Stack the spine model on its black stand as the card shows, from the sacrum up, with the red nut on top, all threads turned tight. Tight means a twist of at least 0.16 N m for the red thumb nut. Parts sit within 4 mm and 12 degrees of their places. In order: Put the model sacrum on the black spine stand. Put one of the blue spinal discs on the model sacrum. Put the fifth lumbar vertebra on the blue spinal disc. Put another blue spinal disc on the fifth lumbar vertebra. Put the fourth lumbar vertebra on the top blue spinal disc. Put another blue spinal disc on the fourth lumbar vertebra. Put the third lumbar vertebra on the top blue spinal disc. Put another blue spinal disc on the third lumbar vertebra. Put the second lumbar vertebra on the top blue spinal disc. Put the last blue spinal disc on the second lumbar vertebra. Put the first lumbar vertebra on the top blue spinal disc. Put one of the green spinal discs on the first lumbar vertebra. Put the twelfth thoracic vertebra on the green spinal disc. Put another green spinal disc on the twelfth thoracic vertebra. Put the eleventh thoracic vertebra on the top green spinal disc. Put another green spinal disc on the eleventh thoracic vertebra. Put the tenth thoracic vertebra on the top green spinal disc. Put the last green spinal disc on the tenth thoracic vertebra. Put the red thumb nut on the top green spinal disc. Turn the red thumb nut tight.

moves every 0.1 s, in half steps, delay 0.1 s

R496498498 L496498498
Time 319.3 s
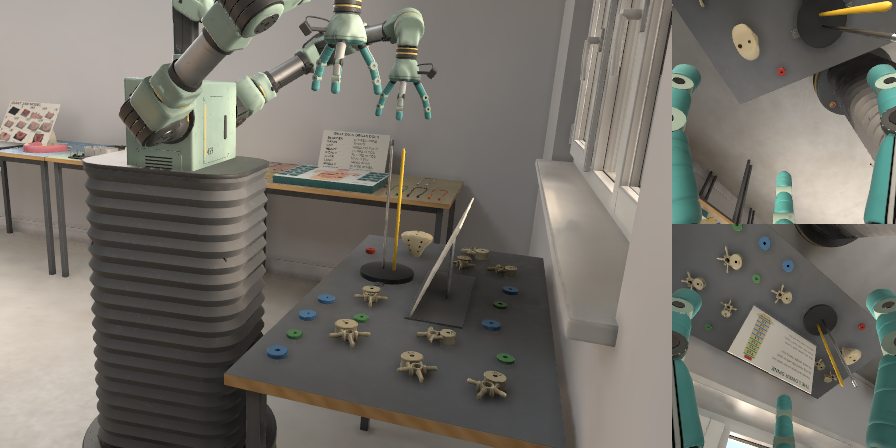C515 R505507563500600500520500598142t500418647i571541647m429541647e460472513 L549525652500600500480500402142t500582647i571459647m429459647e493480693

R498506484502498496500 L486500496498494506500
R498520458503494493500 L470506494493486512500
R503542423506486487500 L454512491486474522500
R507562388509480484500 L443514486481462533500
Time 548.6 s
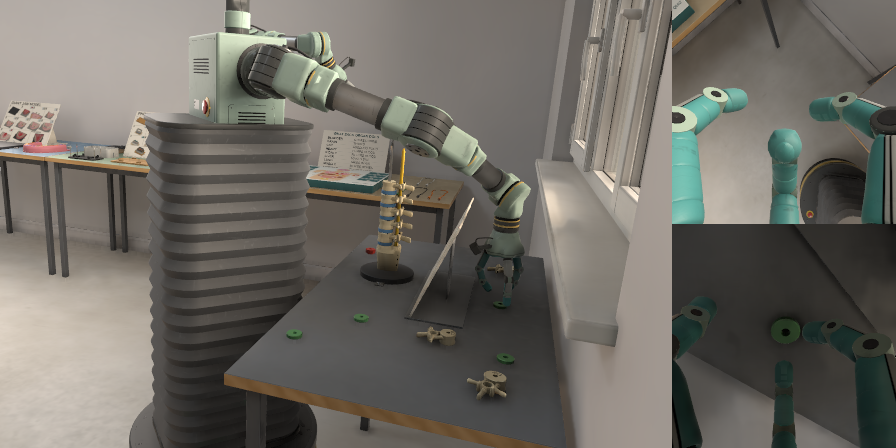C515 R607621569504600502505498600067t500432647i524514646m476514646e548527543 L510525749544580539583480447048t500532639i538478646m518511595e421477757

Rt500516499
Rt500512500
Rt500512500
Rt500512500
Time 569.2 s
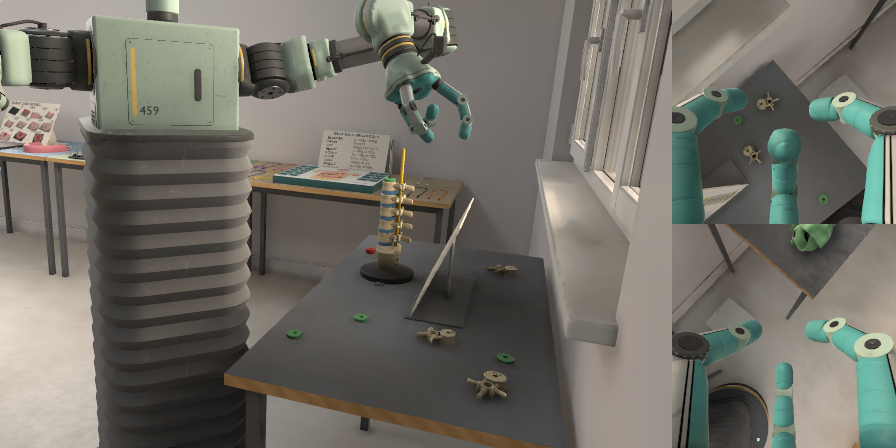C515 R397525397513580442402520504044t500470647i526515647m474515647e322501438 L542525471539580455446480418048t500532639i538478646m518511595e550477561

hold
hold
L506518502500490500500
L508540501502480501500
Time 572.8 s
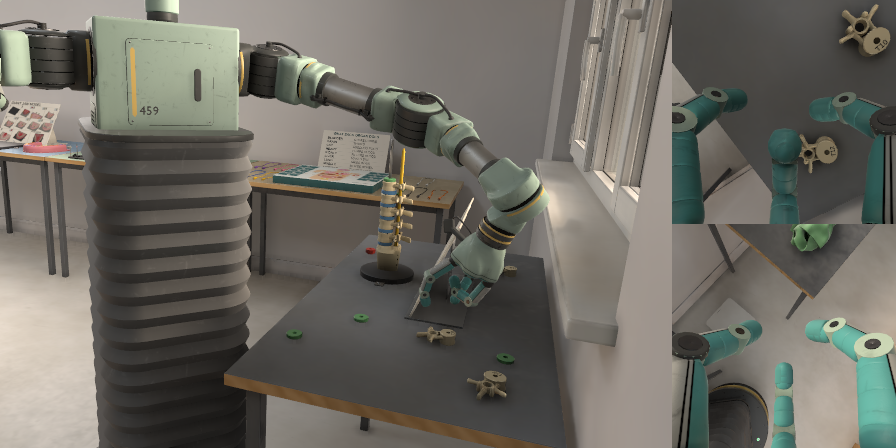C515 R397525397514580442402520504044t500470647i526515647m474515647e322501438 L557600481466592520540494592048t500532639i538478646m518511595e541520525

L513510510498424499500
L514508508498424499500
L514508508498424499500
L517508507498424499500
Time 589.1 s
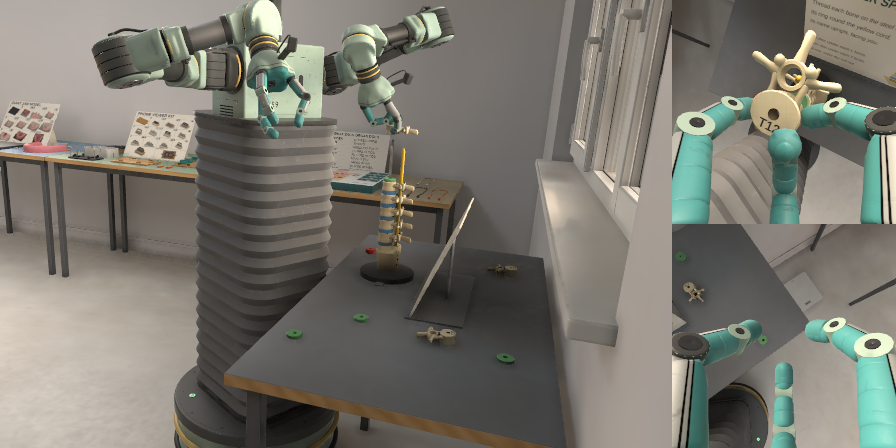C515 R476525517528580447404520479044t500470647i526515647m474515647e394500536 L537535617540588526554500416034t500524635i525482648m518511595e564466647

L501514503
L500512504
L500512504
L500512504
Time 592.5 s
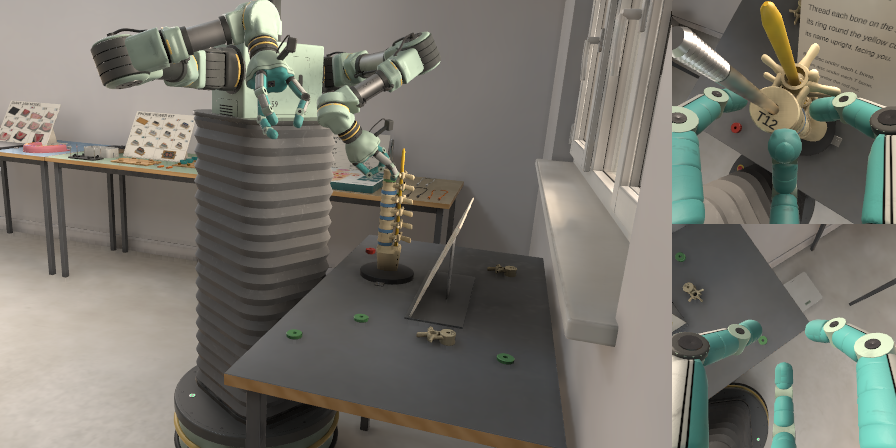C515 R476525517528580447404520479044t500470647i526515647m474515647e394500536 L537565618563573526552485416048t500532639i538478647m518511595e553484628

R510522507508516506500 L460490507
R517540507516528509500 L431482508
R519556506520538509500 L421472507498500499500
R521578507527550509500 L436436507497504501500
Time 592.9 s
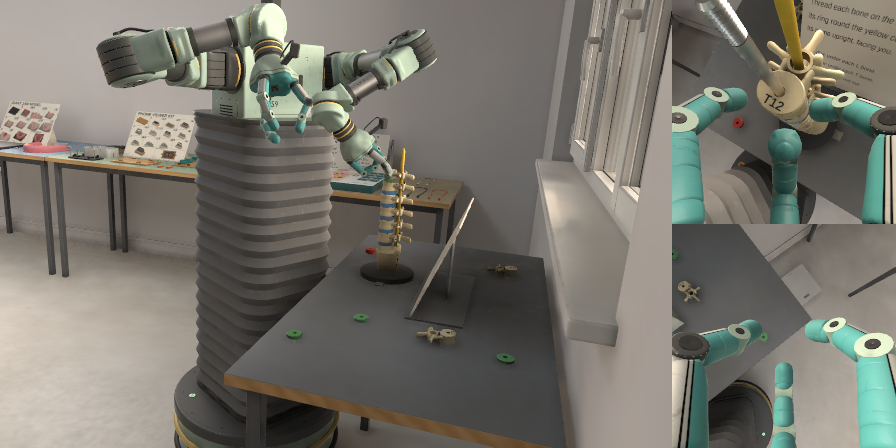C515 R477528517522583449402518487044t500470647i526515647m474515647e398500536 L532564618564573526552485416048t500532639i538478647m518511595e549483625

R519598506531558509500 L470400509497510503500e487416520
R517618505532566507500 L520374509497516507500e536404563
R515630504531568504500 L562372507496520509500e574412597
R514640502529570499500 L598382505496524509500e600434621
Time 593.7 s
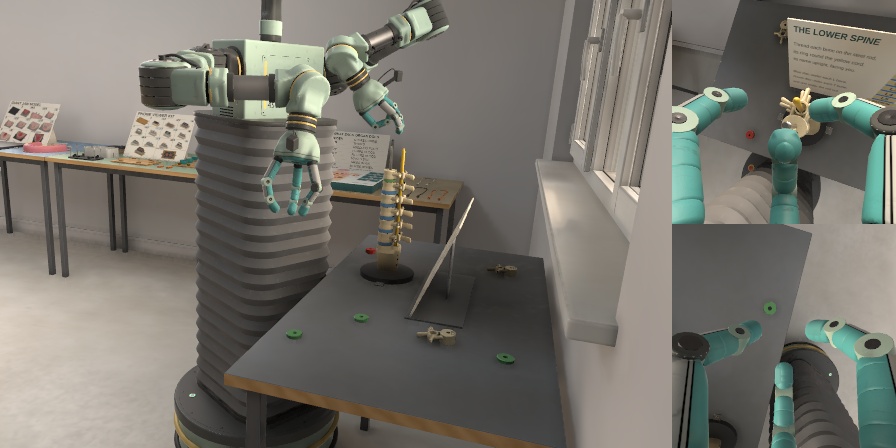C515 R482569517491597477420507559044t500470647i526515647m474515647e416512535 L543534619561578510535484408048t500532639i538478647m518511595e562462648

R508656492517570486500 L644478551496538505500
R508652491516568483500 L640488569497536503500
R510642491514564482500 L634492583496534500500
R507614490511554485500 L626490597496530500500e544624702
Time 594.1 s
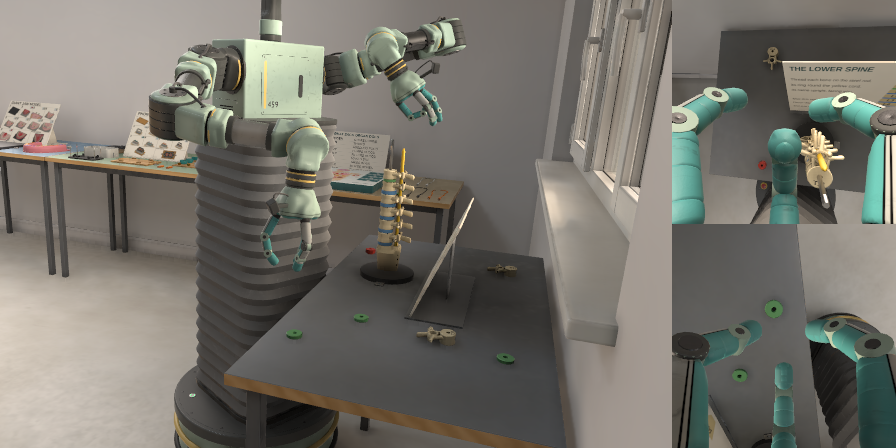C515 R483596516492599492450503587044t500470647i526515647m474515647e419526538 L567529625559581495515483403048t500532639i538478647m518511595e581472678

R505586493507540488500 L618486605496524498500e520618698
R502554496504526491500 L609482607496518498500
R501534498501516492500 L599480605496514498500
R498516499 L581480589499512497500
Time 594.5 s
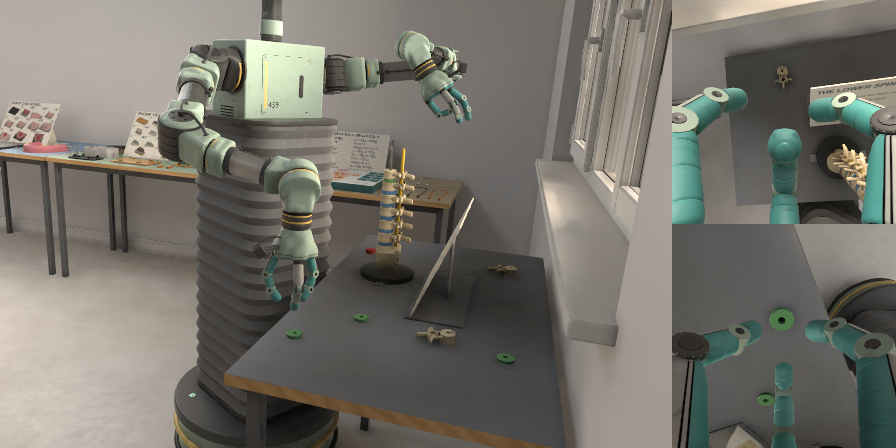C515 R484613515498600500475500597044t500470647i526515647m474515647e422536541 L587527641557581484500480402048t500532639i538478647m518511595e586491712

R498506499499504497500 L560484569
L535488541
hold
hold
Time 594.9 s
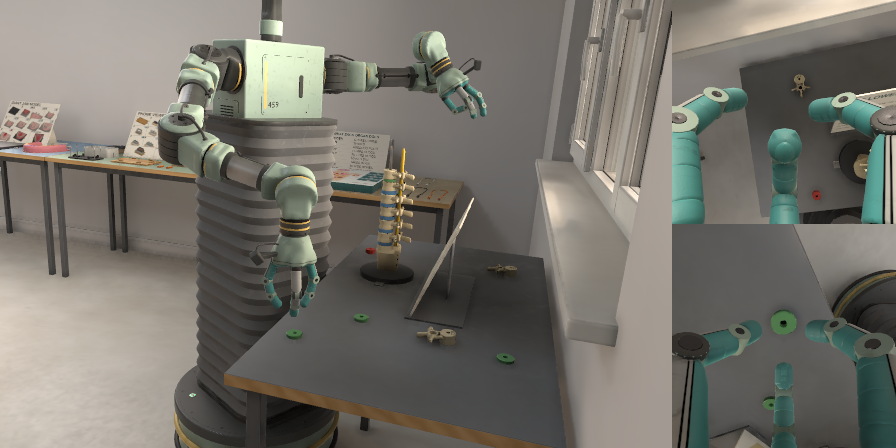C515 R484615515500600500479500598044t500470647i526515647m474515647e422537542 L599525654556580480495480402048t500532639i538478647m518511595e581497731

hold
hold
hold
hold
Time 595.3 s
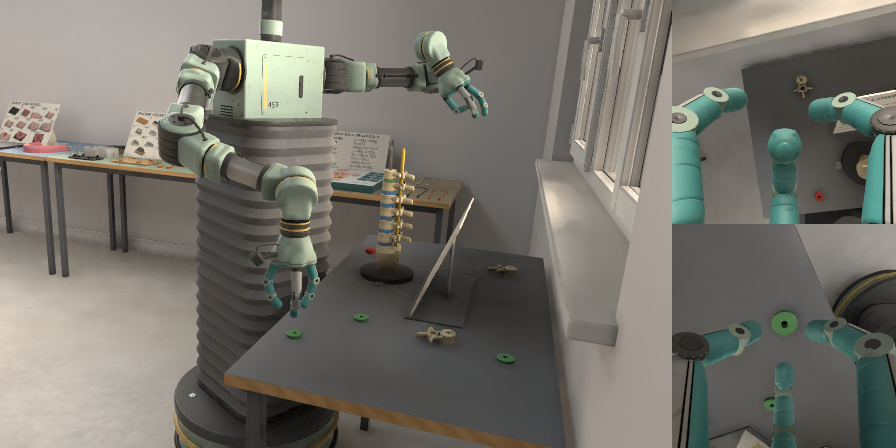C515 R484615514500600500479500598044t500470647i526515647m474515647e422537542 L600525654557580480494480402048t500532639i538478647m518511595e581498732

hold
L494498498
hold
hold
hold
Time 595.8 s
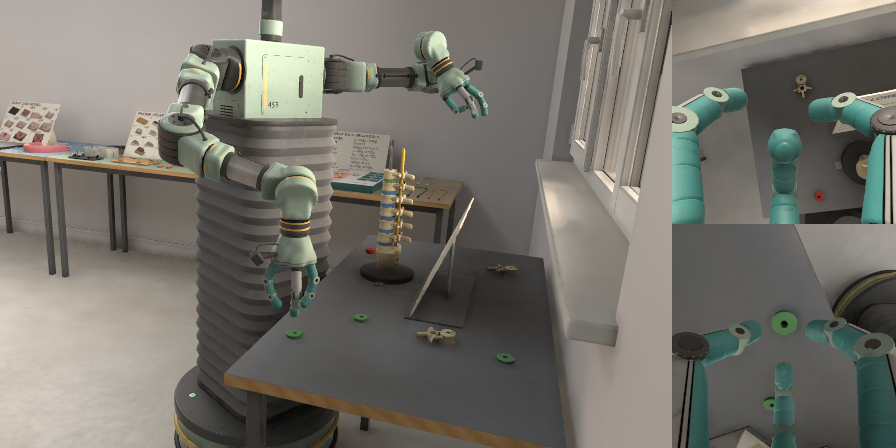C515 R484615514500600500479500598044t500470647i526515647m474515647e422537542 L600525654557580480494480402048t500532639i538478647m518511595e581498731

R498496504
hold
hold
R500516504
R503538508
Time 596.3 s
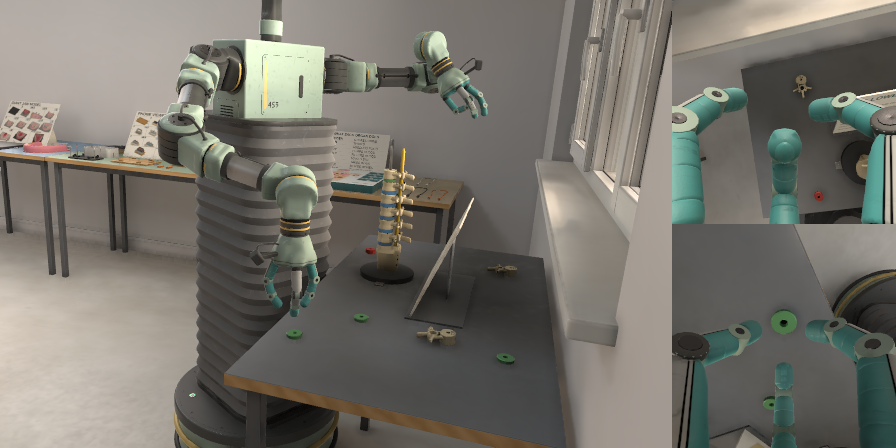C515 R484615515500600500479500598044t500470647i526515647m474515647e421537542 L600525654557580480494480402048t500532639i538478647m518511595e581498731

R506556511
R506558511
R505548509500500500500
R502538505
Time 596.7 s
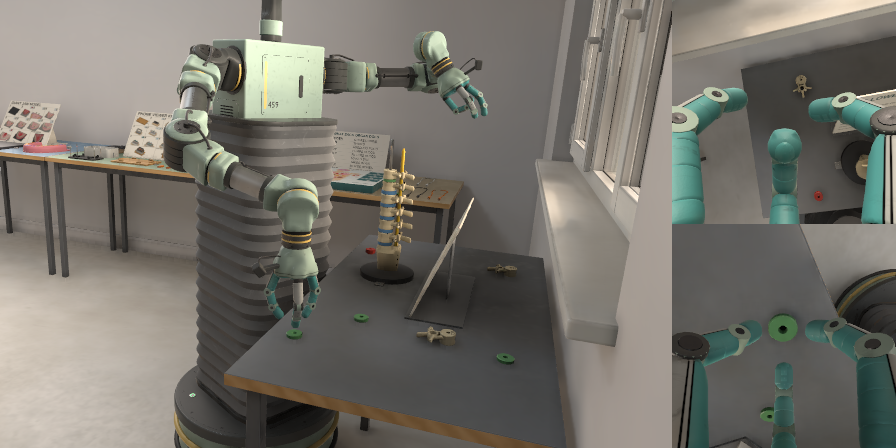C515 R485623516500600500479500598044t500470647i526515647m474515647e424541544 L600525654557580480494480402048t500532639i538478647m518511595e581498731

R500524504
R497516501
hold
R497502501
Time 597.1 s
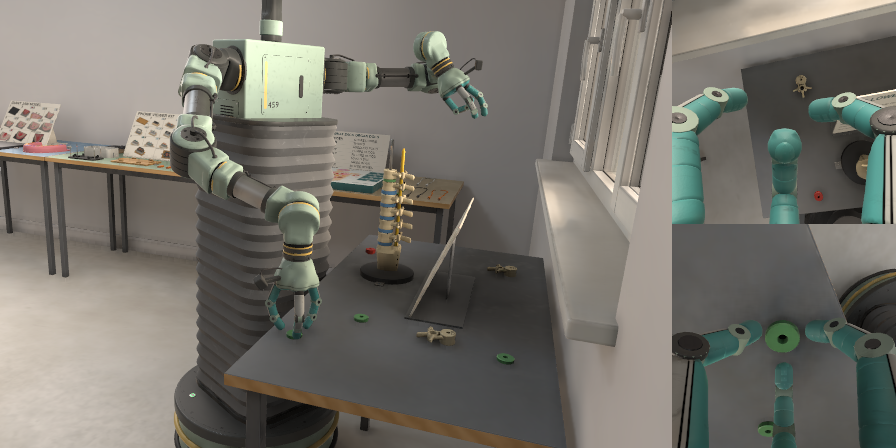C515 R486628516500600500479500598044t500470647i526515647m474515647e426544546 L600525654557580480494480402048t500532639i538478647m518511595e581498731

hold
hold
Rt500505500i496497500m505497500
hold
Rt500505500i496498500
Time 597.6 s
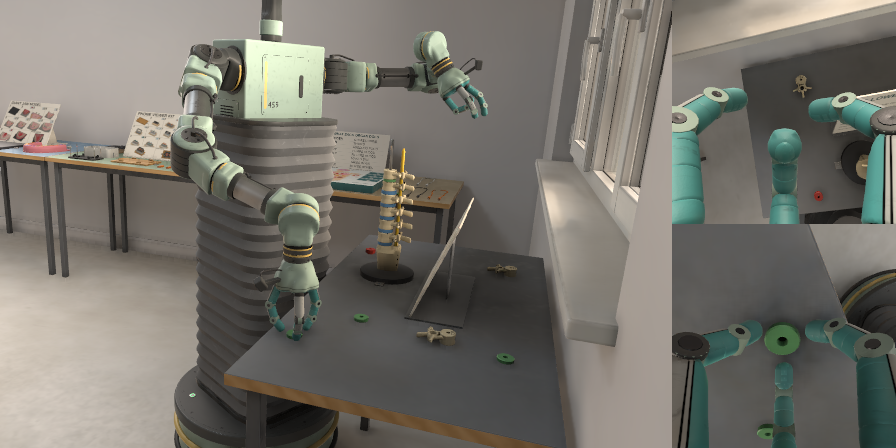C515 R486629516500600500479500598042t500471647i525515647m475515647e427545546 L600525654557580480494480402048t500532639i538478647m518511595e581498731

Rt500505500i495498500m505497500
Rt500505500i495498500m505497500
Rt500505500i496497500
Rt500505500i496497500m505497500
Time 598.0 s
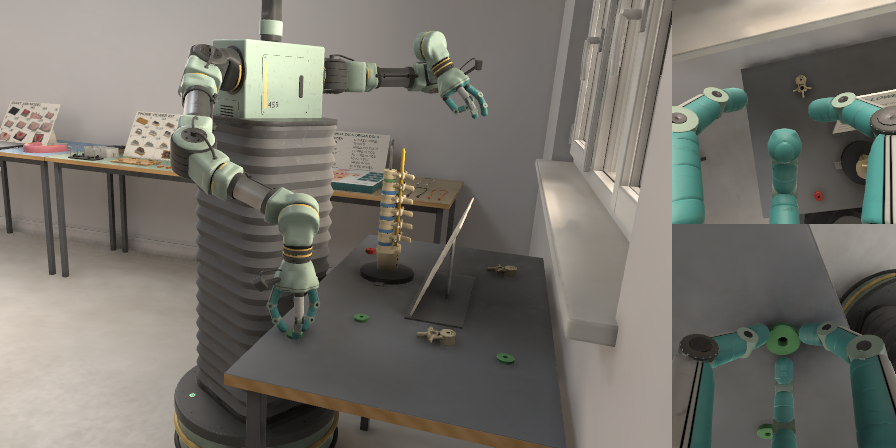C515 R486629516500600500479500598029t500478647i520512647m481511647e427545546 L600525654557580480494480402048t500532639i538478647m518511595e581498731

Rt500501500i495497500m501500500
Rt500502499i497499498m503498498
Rt500504497i493496496m507496496
Rt500507497i492495496m509495496
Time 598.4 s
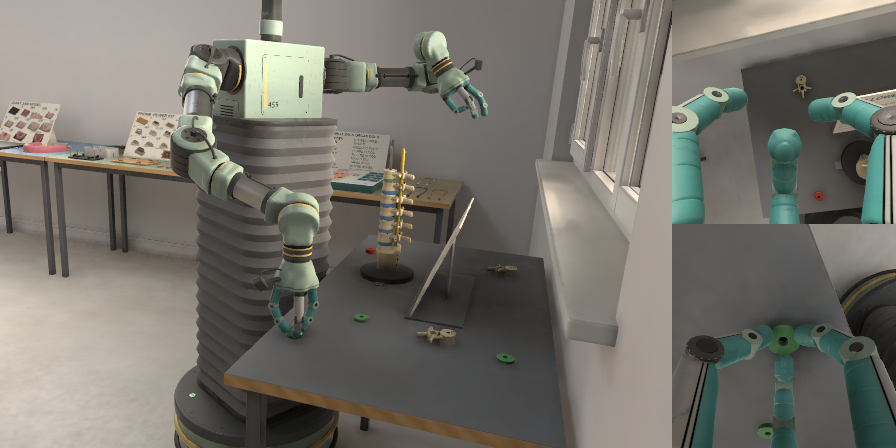C515 R486629516500600500479500598023t500480647i517509647m483510647e426545546 L600525654557580480494480402048t500532639i538478647m518511595e581498731

Rt500506498i492496497m509495497
Ri493496497
Rt500506498
hold
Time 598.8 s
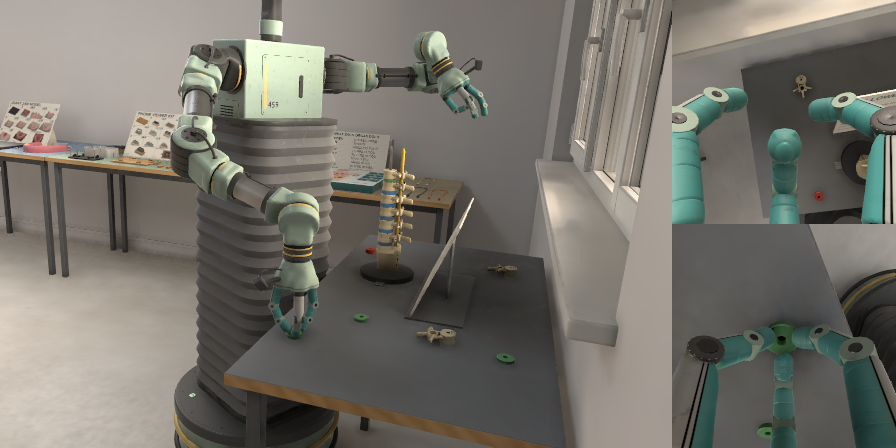C515 R486629516500600500479500598018t500482646i515509646m485508646e427545546 L600525654557580480494480402048t500532639i538478647m518511595e581498731

hold
R497480501
R498456504
R506428516500490500500
R516408535500478500500
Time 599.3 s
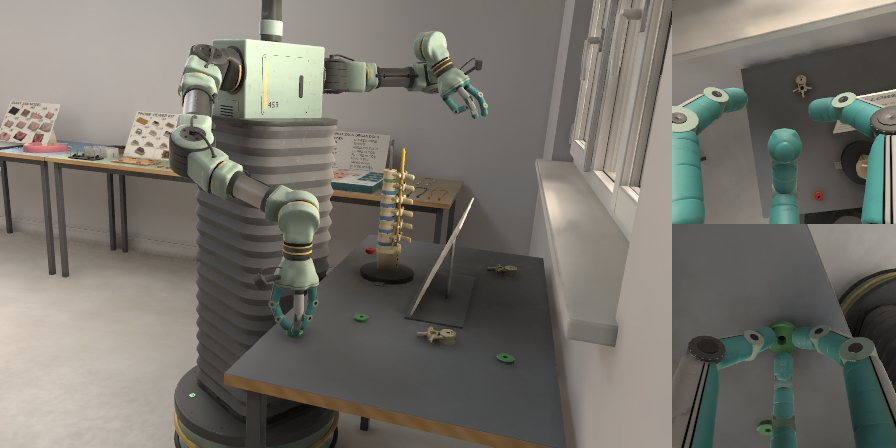C515 R486627516500600500479500598018t500483646i514509646m485508647e426543545 L600525654557580480494480402048t500532639i538478647m518511595e581498731

R528394562500460500500
R537386586500444500500 L497496503
R542382601502432501500
R541380607502426501500
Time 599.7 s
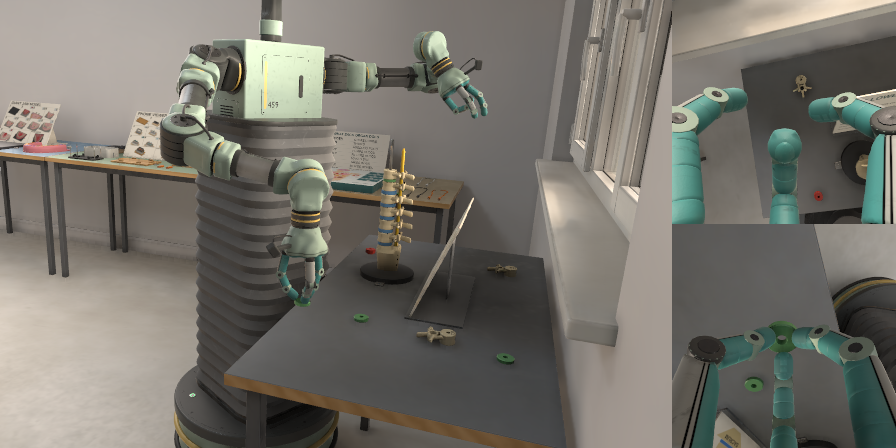C515 R490611525500600499462501592018t500483646i514509646m485508646e423536541 L600525654557580480494480402048t500532639i538478647m518511595e581498731

R539378608502422501500
R535376606500422500500
R531374605502422501500
R529370604502422501500
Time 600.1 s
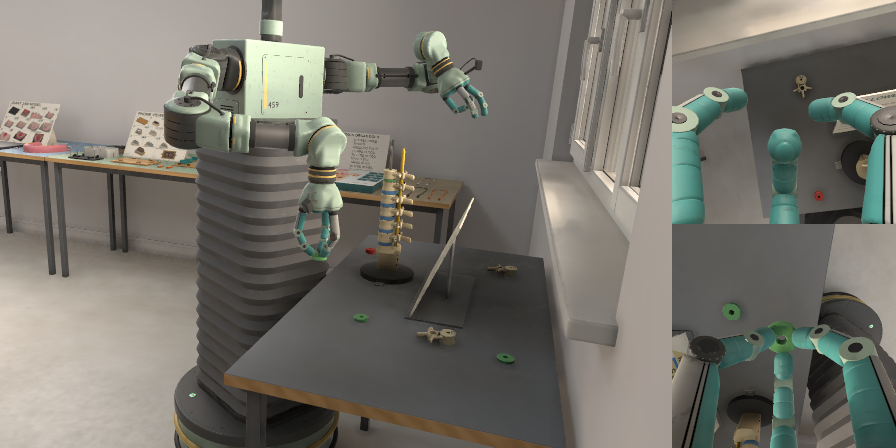C515 R497591542500600499426501568018t500483646i514509646m486508646e426527539 L600525654557580480494480402048t500532639i538478647m518511595e581498731

R526368602502422501500
R524368602502424501500
R524368602502424501500
R525370604502426501500
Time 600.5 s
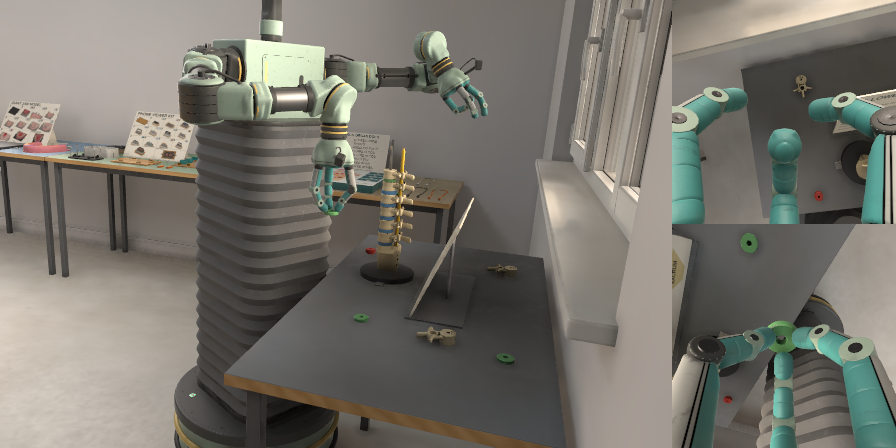C515 R502569559501600499404501529018t500483646i514509646m486508646e435515537 L600525654557580480494480402048t500532639i538478647m518511595e581498731

R530376608500426500500
R535382611500428500500
R545394617500430500500
R557408622502434501500
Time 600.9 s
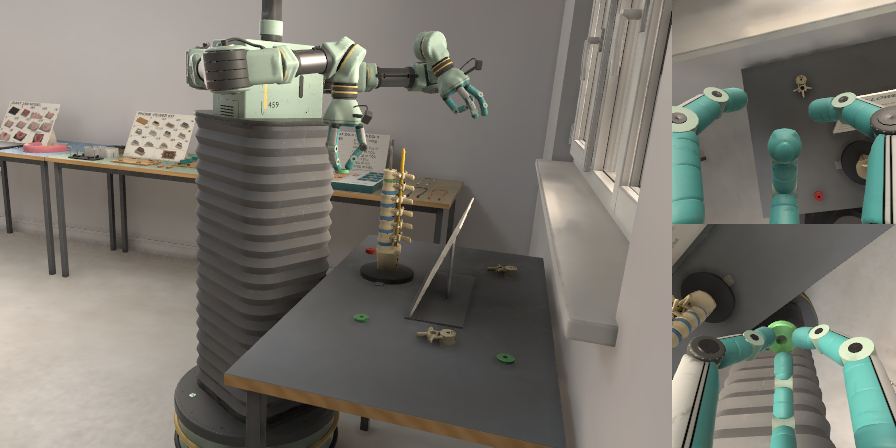C515 R507549577501600499401501486018t500483646i514509646m485508646e448499540 L600525654557580480494480402048t500532639i538478647m518511595e581498731

R569426628502438501500
R578442629502444501500
R584458629500452500500
R584470623500462500500
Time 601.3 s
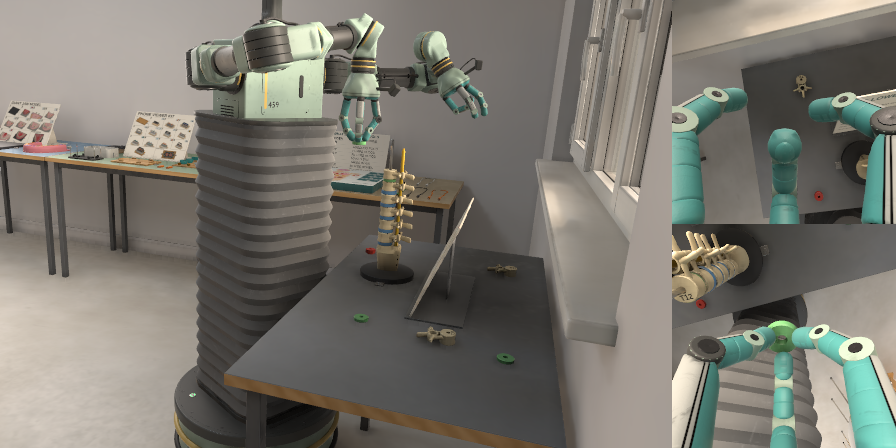C515 R518535598500600500413500451018t500483646i514509646m485508646e467489551 L600525654557580480494480402048t500532639i538478647m518511595e581497731

R573482605501472498500e592502590
R557488581501480498500e569508573
R536494553501488498500e546516550
R523496534e529508534
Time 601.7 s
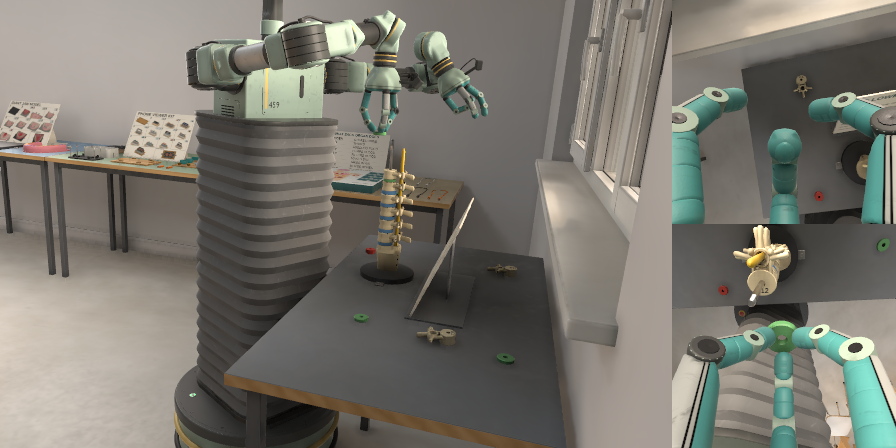C515 R532532616499600500424499435018t500483646i514509646m486508646e484487567 L600525654557580480494480402048t500532639i538478647m518511595e581497731

R510498517501498498500
R503498508
hold
hold
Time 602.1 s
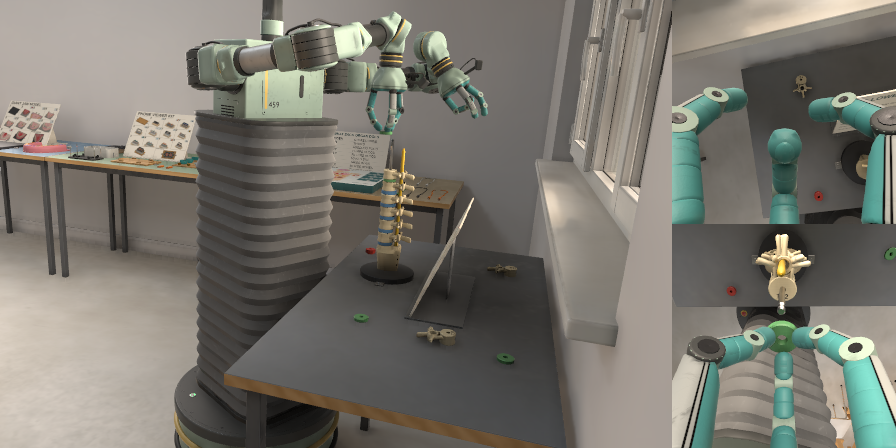C515 R535532620500600500425500433018t500483646i514509646m486508646e487487571 L600525654557580480494480402048t500532639i538478647m518511595e581497731

hold
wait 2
R494498498
hold
hold
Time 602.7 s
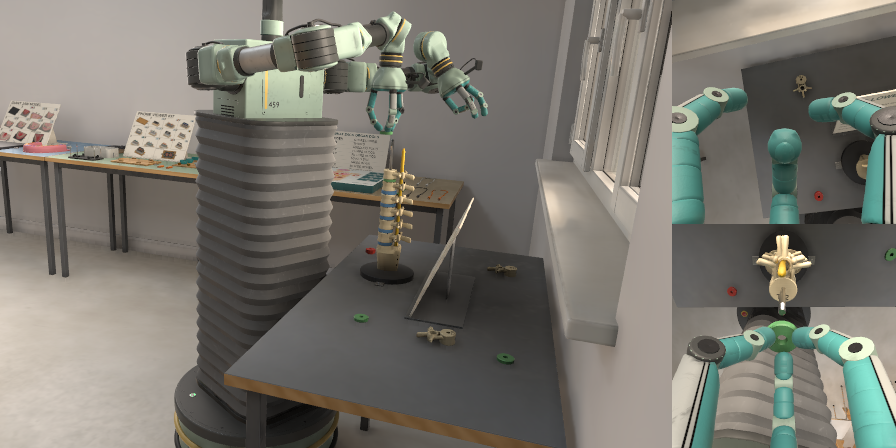C515 R535532620500600500425500433018t500483646i514509646m486508646e487487571 L600525654557580480494480402048t500532639i538478647m518511595e581497731

hold
hold
R508498491
R520500483
R522504479
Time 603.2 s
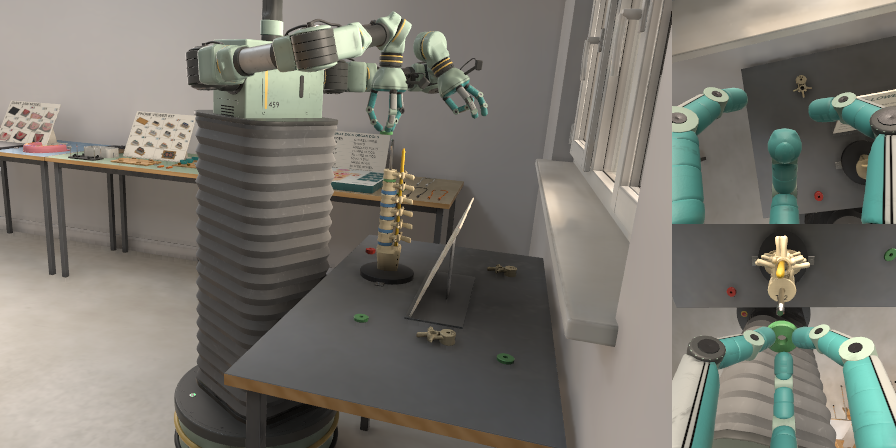C515 R536532620500600500425500433018t500483646i514509646m486508646e487487571 L600525654557580480494480402048t500532639i538478647m518511595e581497731

R515508485500498500500
R505510493
R501510498
R497510501
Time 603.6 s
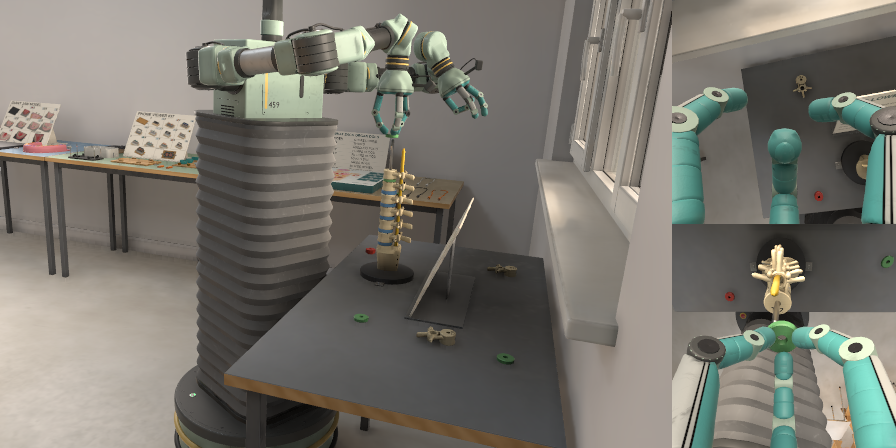C515 R539533617500600500426500433018t500483646i514509646m486508646e488489571 L600525654557580480494480402048t500532639i538478647m518511595e581497731

R497512501
R496514500
R496518500
R496534500
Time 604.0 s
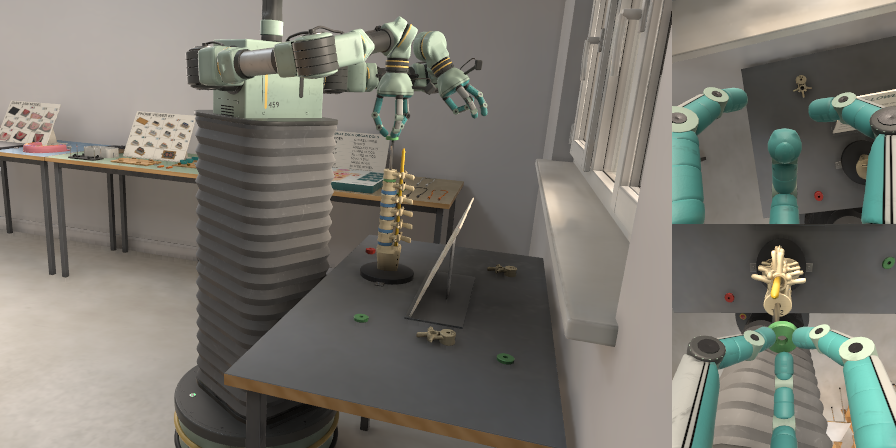C515 R539535617500600500426500433018t500483646i515509646m486508646e488491571 L600525654557580480494480402048t500532639i538478647m518511595e581497731

R496554500
R496582498
R496610498498500504500 L501498498499500502500
R501500498500500500500 L502500496500500500500
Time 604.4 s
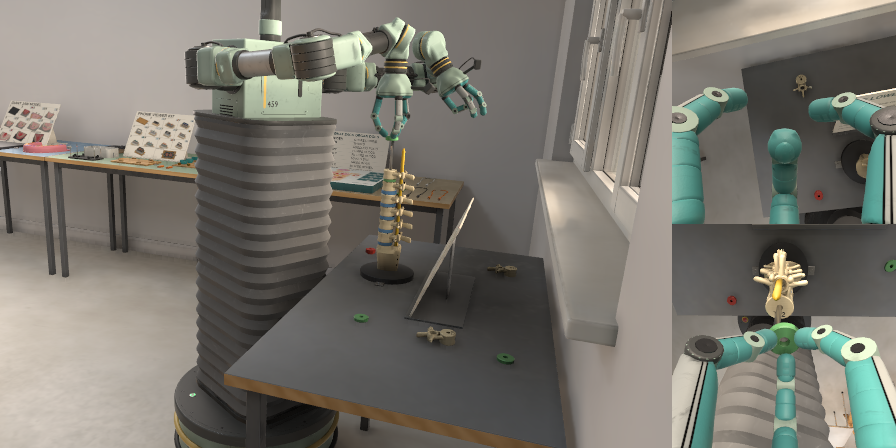C515 R539535617502600501426502433018t500484644i515510646m486510646e488493570 L599524655557580480494480402048t500532639i538478647m518511595e581497731

hold
hold
hold
hold
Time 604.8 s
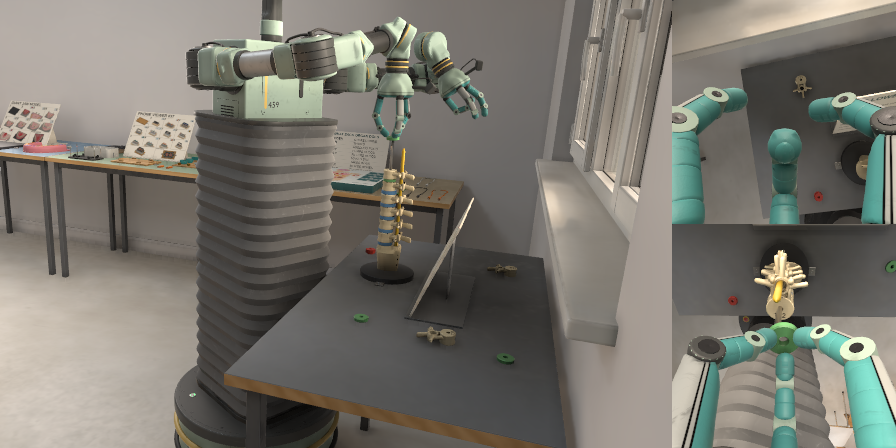C515 R540535617502600502426503433018t500484645i515509646m485510646e488492570 L600525654557580480494480402048t500532639i538478647m518511595e581498731

R496502500
R496500498
R496498498
hold
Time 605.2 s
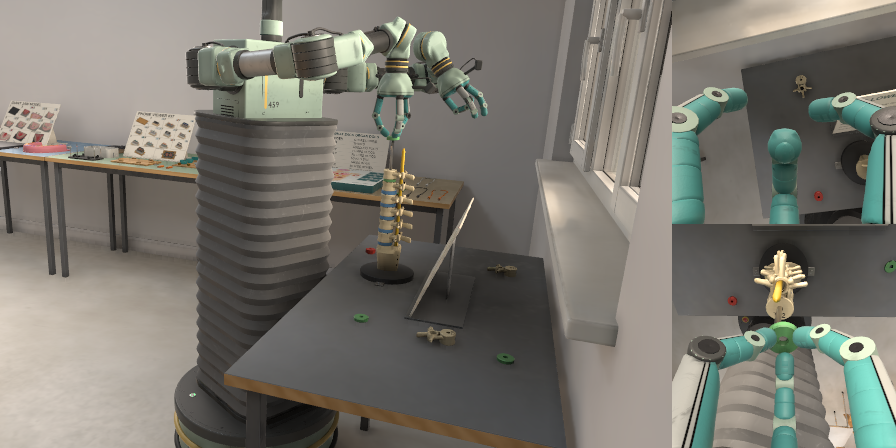C515 R540535617502600501426503433018t500484645i515509646m485509646e488492570 L600525654557580480494480402048t500532639i538478647m518511595e581497731

R496494498
R496490498
R497486501 L496496500
R496484505
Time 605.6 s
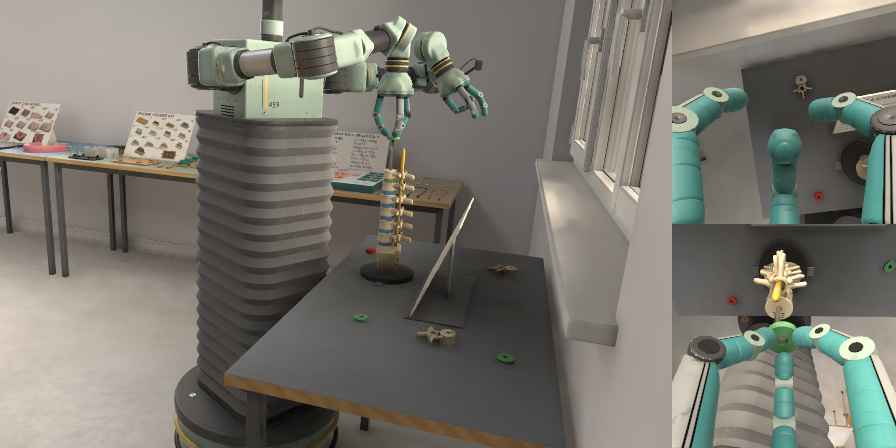C515 R540534617502600501426502433018t500483646i515508646m485509647e488491570 L600525654557580480494480402048t500532639i538478647m518511595e581497731

R498486510499500502500
R499490513498500504500
R499494513498500506500
hold
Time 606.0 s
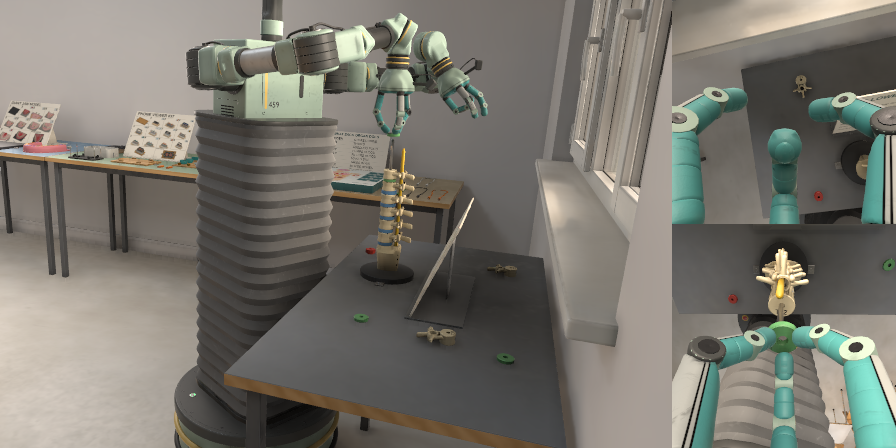C515 R540532618501600500426501433018t500483646i515508646m485509647e488489572 L600525654557580480494480402048t500532639i538478647m518511595e581497731

hold
hold
hold
R496500498
R496502500501502498500
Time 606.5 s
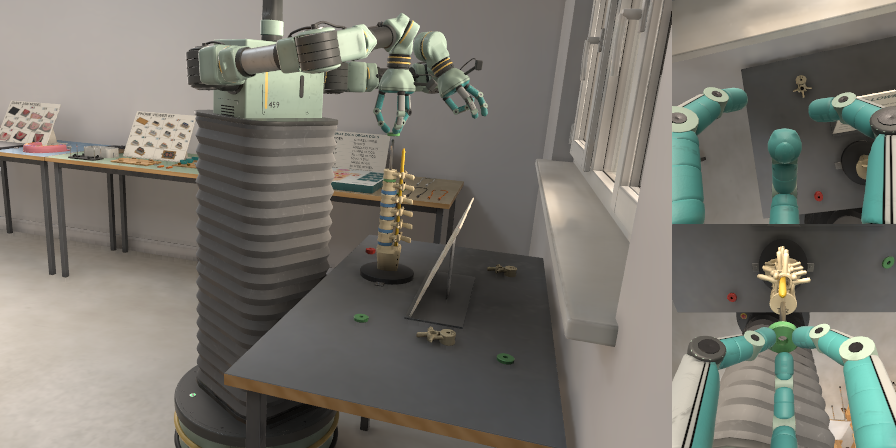C515 R540532619500600500426500433018t500483646i515508646m485509647e489488573 L600525654557580480494480402048t500532639i538478647m518511595e581497731

R496506500
R496508500
R496508500
R496508500
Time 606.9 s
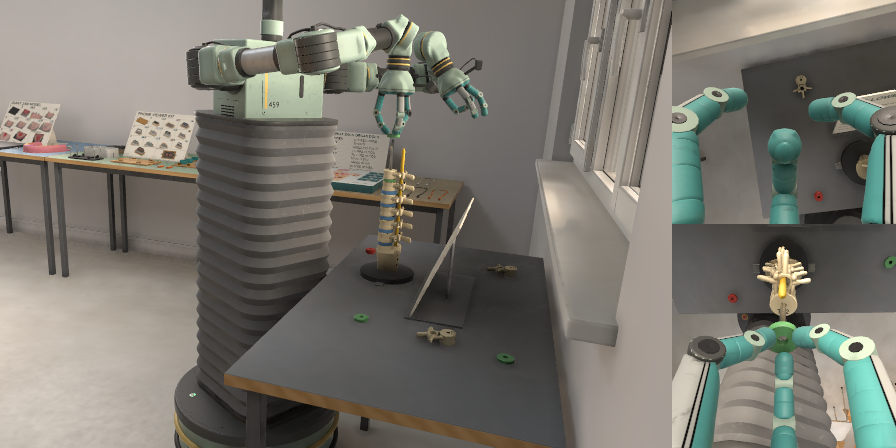C515 R540533619500600500425500434018t500483646i515508646m485509647e489489572 L600525654557580480494480402048t500532639i538478647m518511595e581497731

R496510500
R496510500
hold
hold
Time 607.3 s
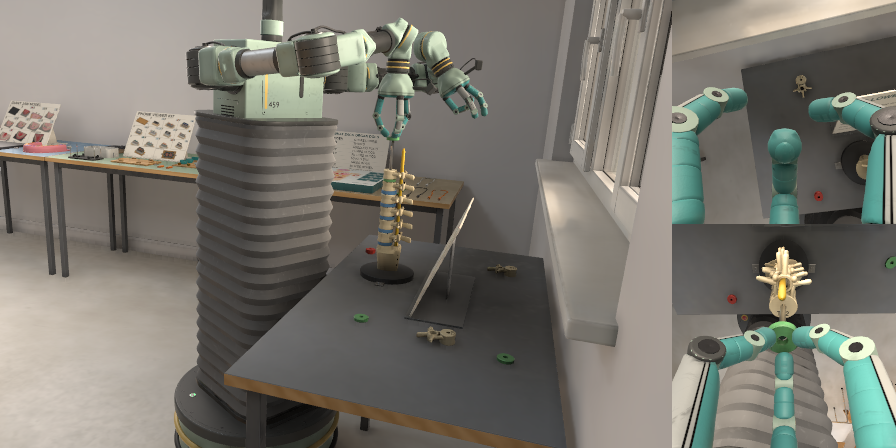C515 R540535619500600500425500434018t500483646i515508646m485509647e489491572 L600525654557580480494480402048t500532639i538478647m518511595e581497731

hold
hold
R497506501
R497518501
R497538501
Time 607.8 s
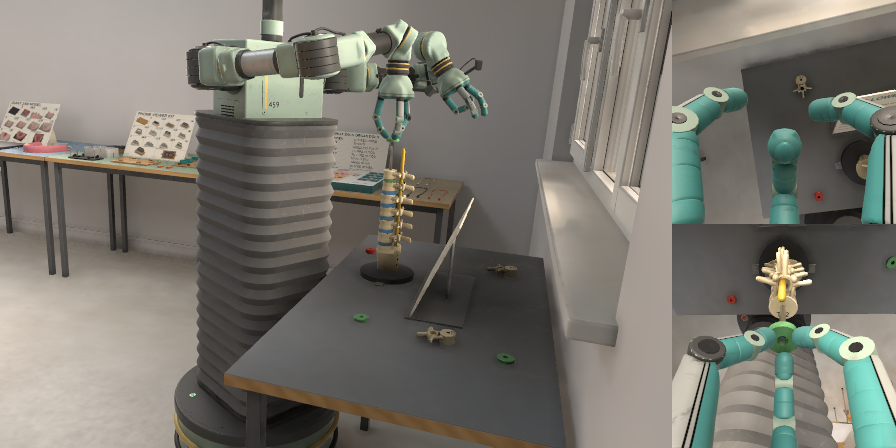C515 R540536619500600500425500434018t500483646i515508646m485509647e489491572 L600525654557580480494480402048t500532639i538478647m518511595e581497731

R497552501500498500500
R497566501
R497570501
R496560500500500500500
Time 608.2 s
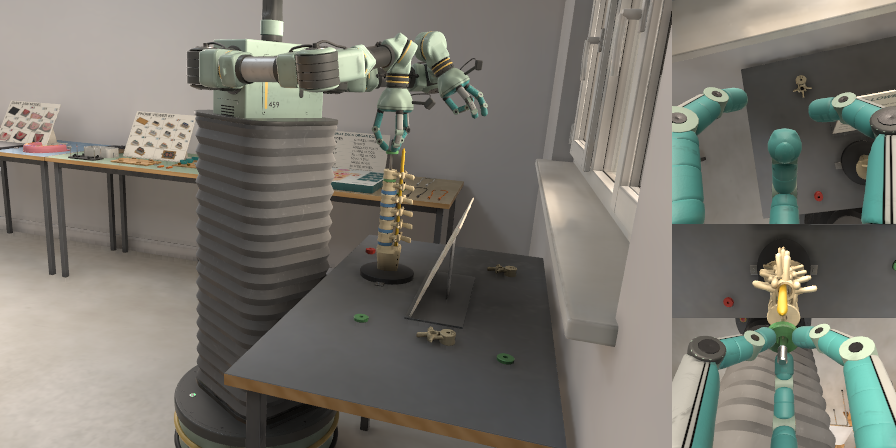C515 R540546619500600500426500433018t500483646i515508646m485509647e489498572 L600525654557580480494480402048t500532639i538478647m518511595e581497731

R496546500
R496530500
R496520500
hold
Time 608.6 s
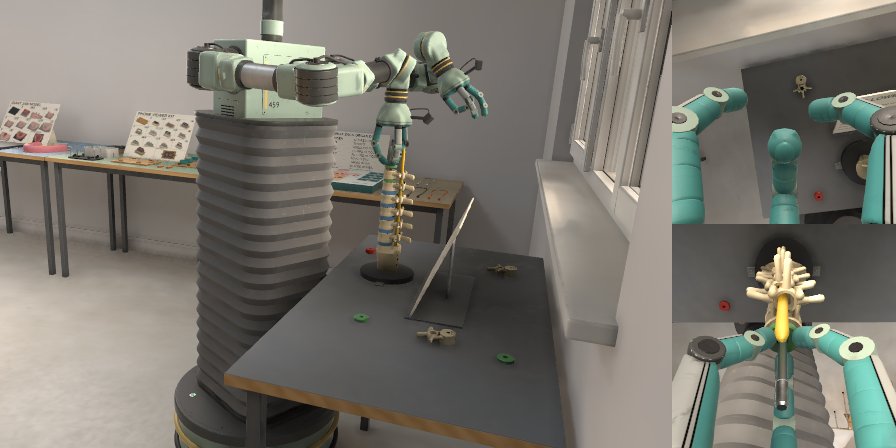C515 R540554619500600500426500433018t500483646i515508646m485509647e489506572 L600525654557580480494480402048t500532639i538478647m518511595e581497731

hold
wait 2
Rt500503498i494497497m506496496
Rt500497500i501501499m499500498
Rt500489501i508505501m491505500
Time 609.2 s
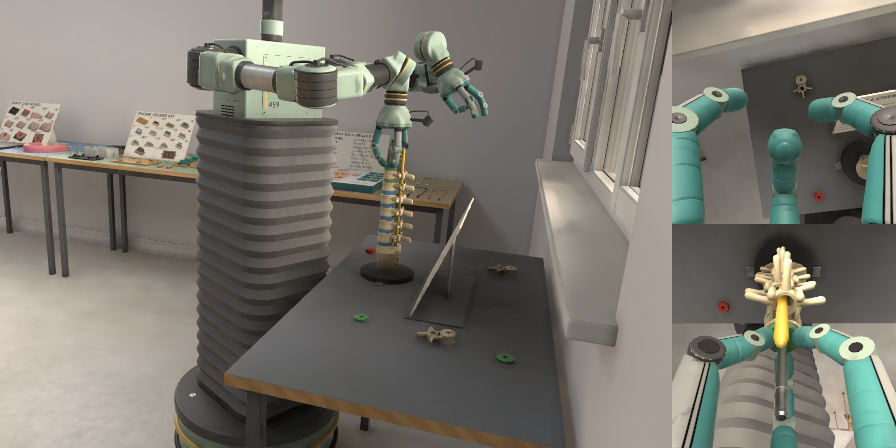C515 R540555619500600500426500433018t500483646i515508646m485509647e489507572 L600525654557580480494480402048t500532639i538478647m518511595e581497731

Rt500488501i511507501m489507501
Rt500490501
hold
hold
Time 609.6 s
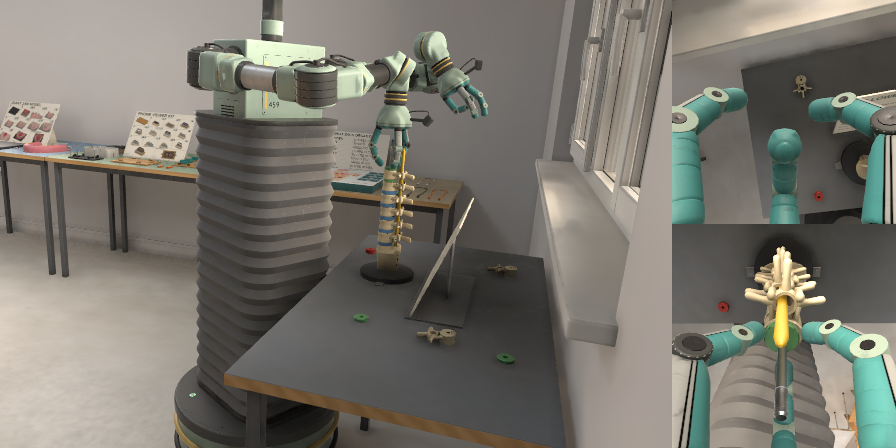C515 R540555619500600500426500433039t500472647i524514646m476514647e489507572 L600525654557580480494480402048t500532639i538478647m518511595e581497731

hold
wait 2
R497476501
R497452501
R498418499e503442503
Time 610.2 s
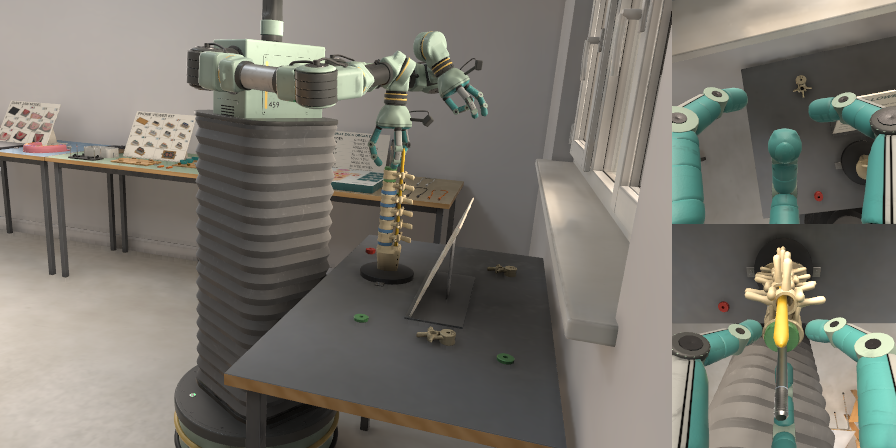C515 R540554619500600500426500433044t500470647i526515647m474515647e489507572 L600525654557580480494480402048t500532639i538478647m518511595e581497731

R494398498
R487380486499506497500
R475380467496514494500
R450408429492530488500
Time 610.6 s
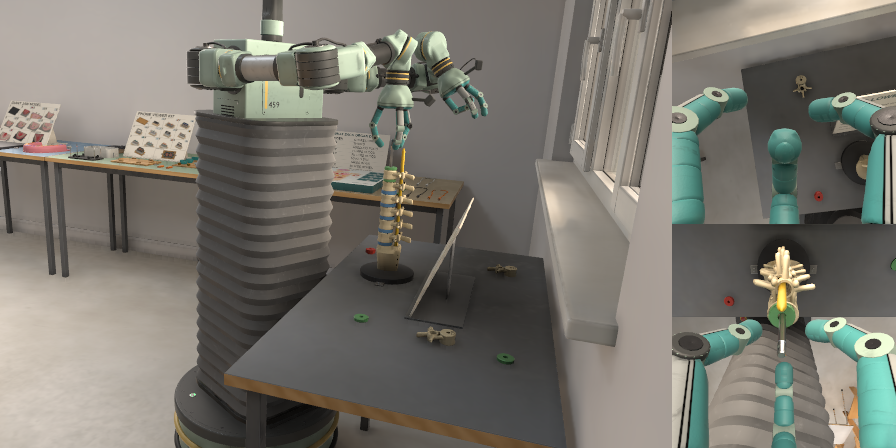C515 R540539619500600500425500433044t500470647i526515647m474515647e489495572 L600525654557580480494480402048t500532639i538478647m518511595e581497731

R428448393487544484500
R413482367483554480500
R410496359477556477500
R412500360473552476500e387482419
